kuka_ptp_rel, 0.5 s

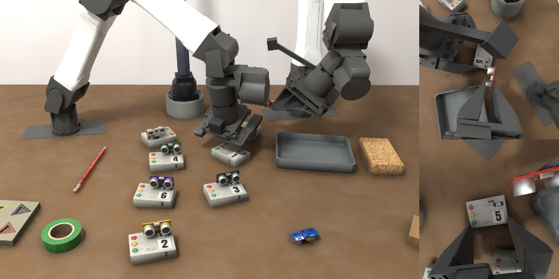R joints 62 31 95 51 70 104, 167 110 17, -28 20 -94, 65 76 -3, 69. L joints 3 -10 134 74 64 49, 176 191 84, -29 -42 -86, -78 63 -5, 13. Camera 1000 -105 480, -86 15 -49, 17 99 0

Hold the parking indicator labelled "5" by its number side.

R: PTP_REL {A1 -0.04, A2 0.04, A3 -0.01, A4 0.01, A5 -0.09, A6 0.00}
R: GRIP(59.3)
L: PTP_REL {A1 3.90, A2 0.09, A3 2.04, A4 -3.70, A5 -0.63, A6 3.60}
L: GRIP(3.0)
